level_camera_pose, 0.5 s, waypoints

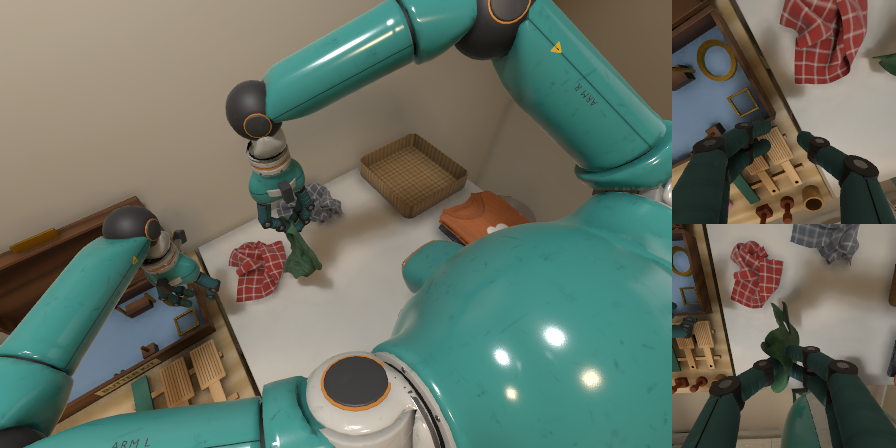R -120 457 358, 0 100 0, 84 0 54, 1, tips 0 -8 146, 12 10 147, -12 10 147. L -331 589 281, 0 100 0, 100 0 4, 28, tips 0 23 145, 12 -22 147, -12 -22 146. Base. Camera 1545, -6 79 61, 100 8 0
R470614339500600500584500554001t500500500i500500500m500500500 L417647320500600500600500504028t500500500i500500500m500500500 B500500500

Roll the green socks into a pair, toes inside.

R470601340500600500585500553000t500517491i500487495m500487494 L417648320500600500600500504028
